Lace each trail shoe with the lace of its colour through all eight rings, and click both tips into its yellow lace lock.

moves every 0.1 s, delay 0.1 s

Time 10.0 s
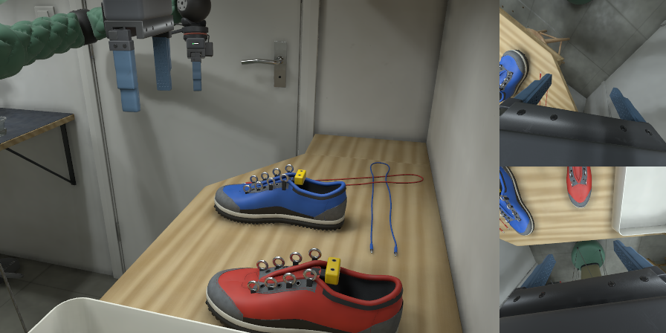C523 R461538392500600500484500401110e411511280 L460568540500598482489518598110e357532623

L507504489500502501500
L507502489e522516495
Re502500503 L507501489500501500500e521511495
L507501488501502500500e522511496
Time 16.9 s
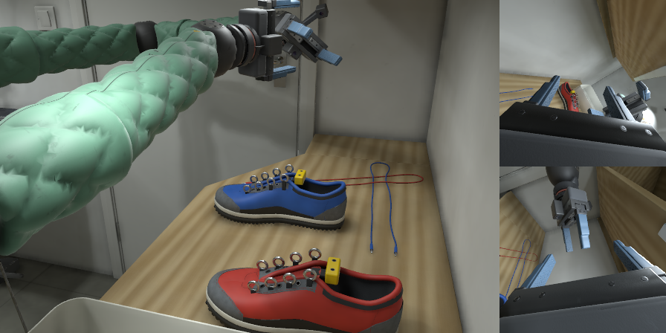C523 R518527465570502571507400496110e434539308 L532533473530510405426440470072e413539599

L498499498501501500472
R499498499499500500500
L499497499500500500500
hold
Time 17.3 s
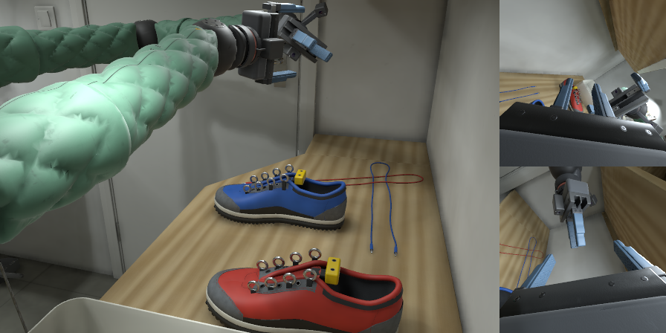C523 R518528464571505570510401497110e434536308 L531534472528512405424442470036e413538599

hold
L499498499
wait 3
R498497499
R497496498
hold
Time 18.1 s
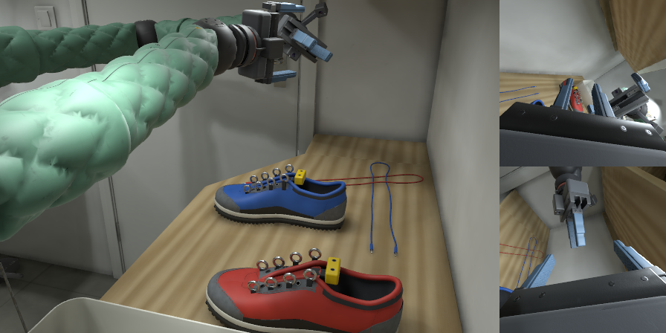C523 R518528464571505571510401497110e434536308 L531534472529512405424442470036e413539599

hold
R499502498500501503500 L496501499502501498500
R502522490500507517500 L486516499512509491500
R504542482500512531500 L475532501523517483500
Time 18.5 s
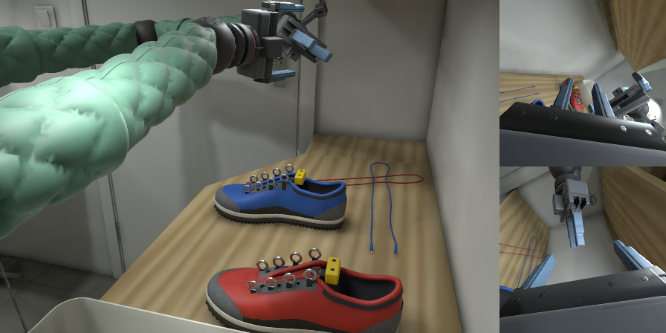C523 R518528464571506570512401497110e434535307 L531534472528512405424443470036e413539599

R498552477498515538500 L471542507529522480500
R490555475496516539500 L472546514531523481500e506492495
R480553473493516538500 L475546523531523484500e506489495
R471553470491516539500 L477546531533524485500
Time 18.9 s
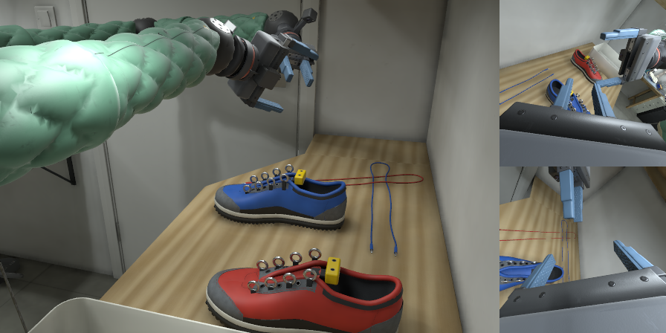C523 R517550455571545555558419490110e432523307 L520552476508544410405477480036e413536599

R462549468488515539500 L480543538533524487500
R456540466486514537460e502488508 L484537543532523490500
R449533463484514535460e502489508 L487531545530520493500
R448524463482512533460e503492509 L490523541526517495500
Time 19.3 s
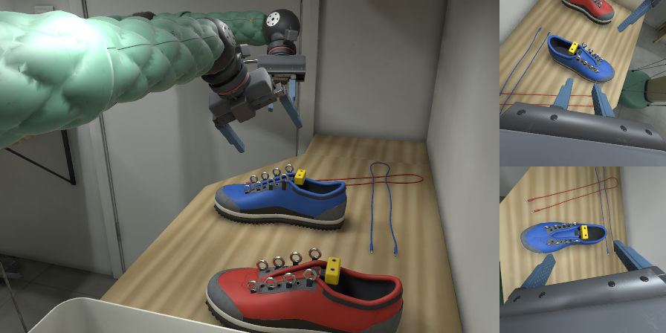C523 R502572441543585530590461482110e431516307 L512571492494580440401501511036e412532599

R459517465483509528460e504496510 L493514530519512498500
R478510471486506521460e506500512 L497506517511506499500
R508510480490504514464e510507517 L498502507
R537510489495502507500e513513522 L499499501501501500500
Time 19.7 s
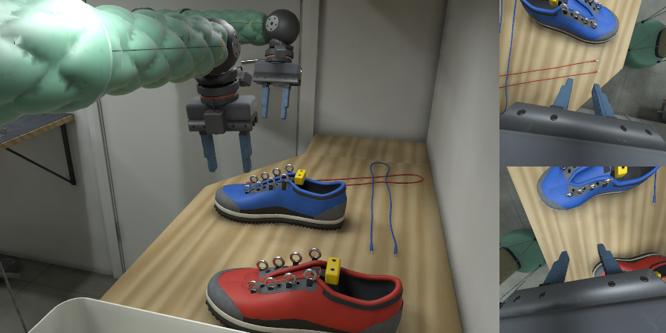C523 R485580427506600504596495473044e431512309 L510579506490594467404500529036e413530599

R554511494e515516527 L499499499
R559511496e516518530
R561511496e516518533
R561511496e517519538
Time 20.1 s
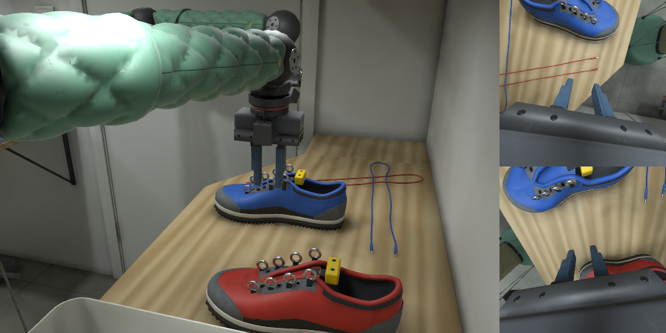C523 R506586423499600500596501471028e437517318 L510579506489594467405500530036e413530599

R560512496e516521540
R556515496e516522543
R548520496
R538525497
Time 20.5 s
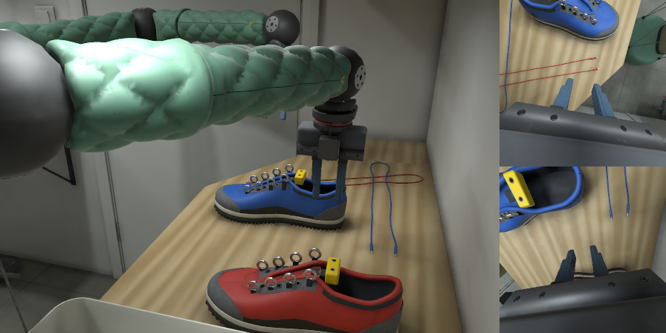C523 R532592421498600500596501471028e443523332 L510579506490594467405500530036e412530599

R531529497
R527530498
R520523499
R513516499
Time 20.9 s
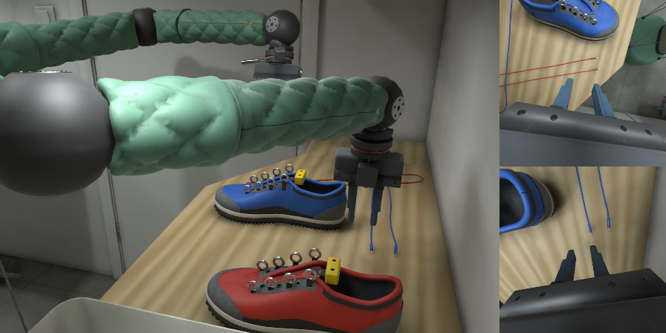C523 R547604420499600500596501471028e446533343 L510579506490594467405500530036e412530599

R506506499e503509520
Re502506515
hold
hold
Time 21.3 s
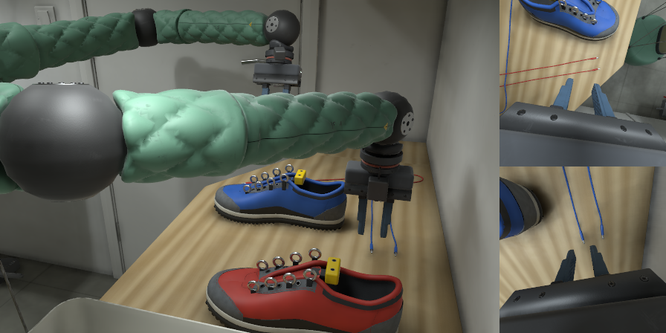C523 R550609420500600500596500471028e447535346 L510579506489594467405500530036e412530599

hold
hold
R499499499
R499499499
hold
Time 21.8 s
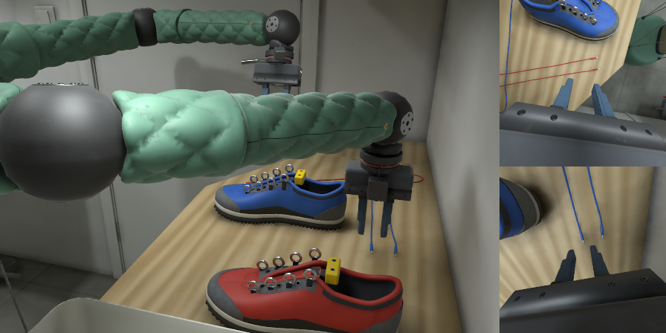C523 R550609420500600500596500471028e447535346 L510579506489594467405500530036e412530599

hold
R499502499500499500488
R499507499
R500512500500498500500
R500515500500497500500
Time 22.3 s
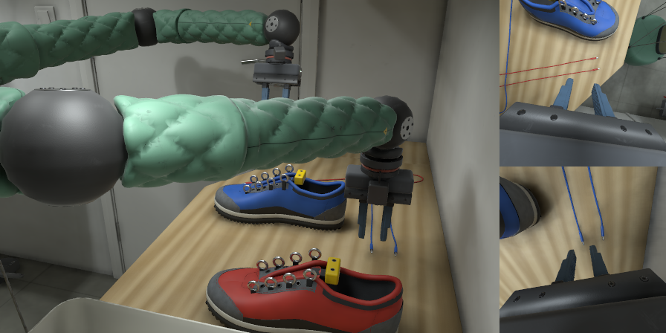C523 R551612420500600500596500472017e447537347 L510579506490594467405500530036e412530599

R500513500500497500500
R499508499
R498503499
hold
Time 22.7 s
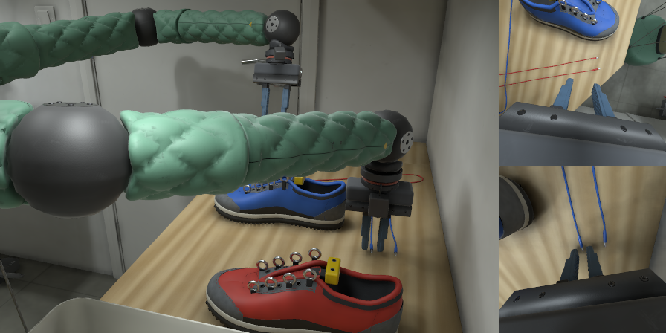C523 R551617420500600500597500475016e447541348 L510579506489594467405500530036e412530599

hold
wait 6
R499499499
R499501499
R498503500
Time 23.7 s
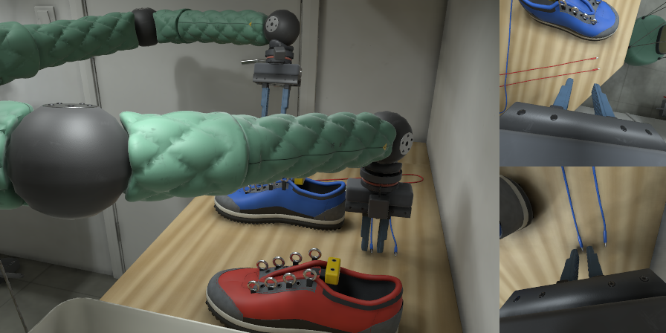C523 R551618420500600500597500475016e447541348 L510579506490594467405500530036e412530599

R498504500
R498504499
R499503499
R498498499
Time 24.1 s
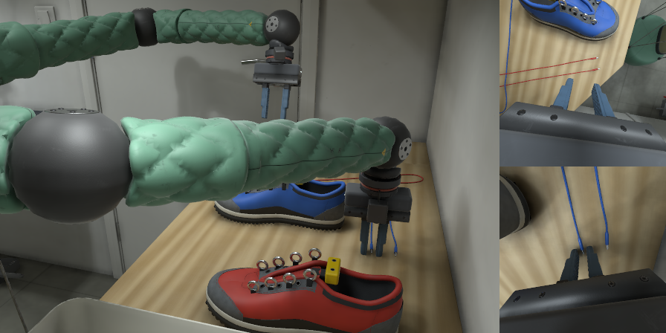C523 R551620420500600500597500475016e447542348 L510579506490594467405500530036e412530599

hold
hold
R499498499
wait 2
R499498499
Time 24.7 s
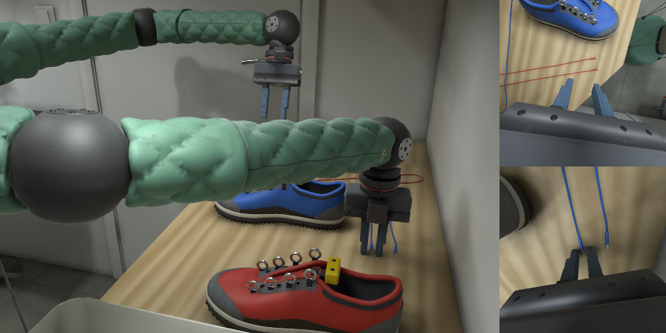C523 R551620420500600500597500475016e447542348 L510579506490594467405500530036e412530599

R500498499500499499500
hold
R499497500
R499497500501500500484
hold
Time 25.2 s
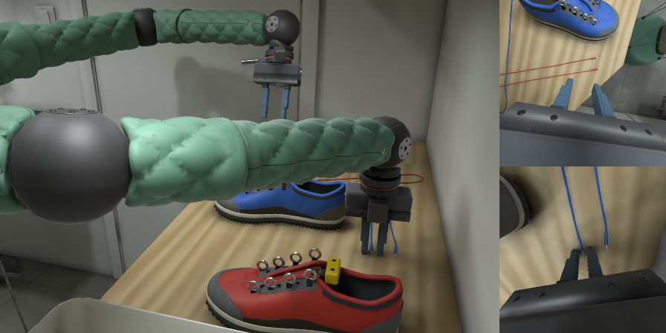C523 R551619420500600500597500476016e447542348 L510579506490594467405500530036e412530599

hold
hold
L499498501
R499494499 L500498509
R499488499 L501498519
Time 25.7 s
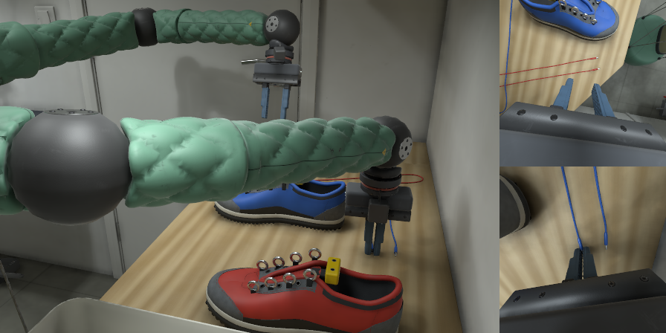C523 R551619420500600501597500476004e447542348 L510579507490594467405500530036e412530599

R499481502 L502498526
R500475507500500499500 L503498527
R504474519500501497500 L502499517
R509475531500501495500e504495542 L500499506
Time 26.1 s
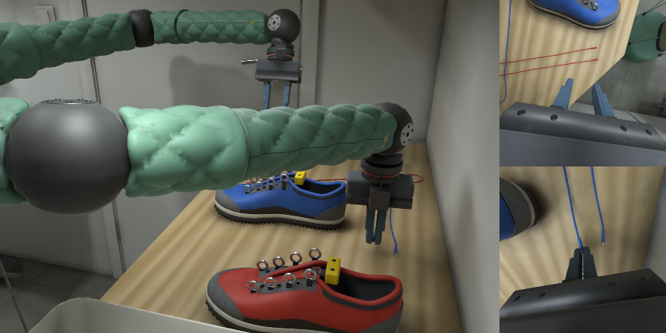C523 R552612422501600500597499476004e447539349 L511579517490594467405500530036e409531602

R512476541501501494500e504494552 L499498501
R513475545501501493500
R507477546501501492500
R501477547501501492500
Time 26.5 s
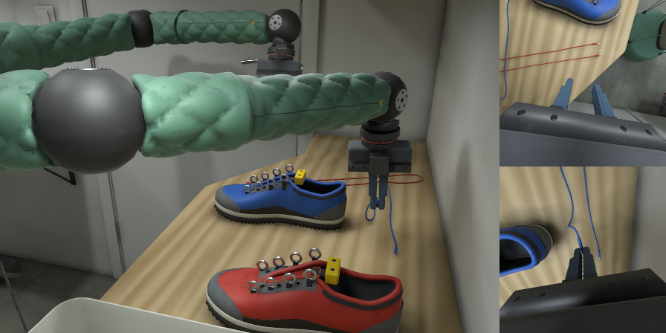C523 R557602438509600501596492475004e449534363 L512579519489594467405500530036e408531602

R492480545501501492500e499496536
R484482547501501493500e498492533
R479483546501501493500
R477482544501501493500
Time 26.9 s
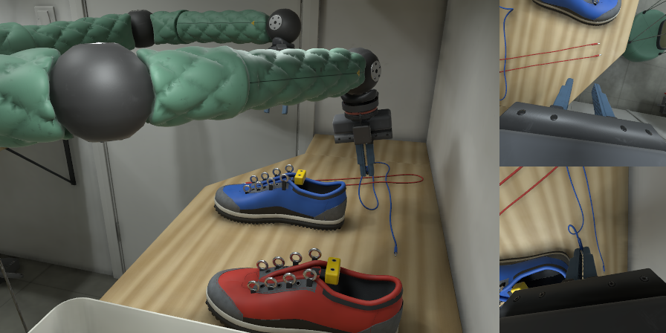C523 R555594459520598502594481473004e449529374 L512579519490594467405500530036e408531602

R470482537501501493500 L498497495501500502500
R464481527501501493500 L497495490501499504500
R458480516501502493500e498482492 L494490481502498509500
R451480510501502493500e498477490 L492486474504497513500
